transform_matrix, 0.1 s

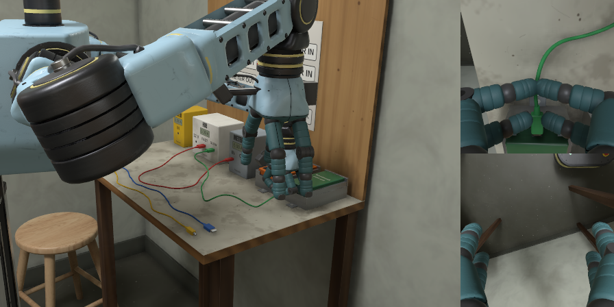R 353 -353 283, 0 0 -100, 0 100 0, 112, tips 19 -66 131, 19 66 131, -19 66 131, -19 -66 131. L 573 93 30, 0 -2 -100, -32 95 -2, 0, tips 19 5 109, 19 -7 109, -19 -12 107, -19 12 107. Base. Camera 102 -947 520, 29 90 -32, 96 -29 2
right matrix: -1.000 0.000 -0.002 0.353 0.000 1.000 0.001 -0.353 0.002 0.001 -1.000 0.283; gripper: 0.112; thumb: 0.019 -0.066 0.131; index: 0.019 0.066 0.131; middle: -0.019 0.066 0.131; ring: -0.019 -0.066 0.131
left matrix: -0.948 -0.319 0.004 0.573 -0.319 0.947 -0.020 0.093 0.003 -0.021 -1.000 0.030; gripper: 0.000; thumb: 0.019 0.005 0.109; index: 0.019 -0.007 0.109; middle: -0.019 -0.012 0.107; ring: -0.019 0.012 0.107
base: 0.000 0.000 0.000

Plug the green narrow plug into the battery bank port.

right matrix: -1.000 0.001 -0.001 0.354 0.001 1.000 0.000 -0.353 0.001 0.000 -1.000 0.283
left matrix: -0.947 -0.320 -0.017 0.574 -0.320 0.947 -0.026 0.093 0.024 -0.019 -1.000 0.031; thumb: 0.019 -0.001 0.104; index: 0.019 0.003 0.102; middle: -0.019 -0.006 0.103; ring: -0.019 0.006 0.103
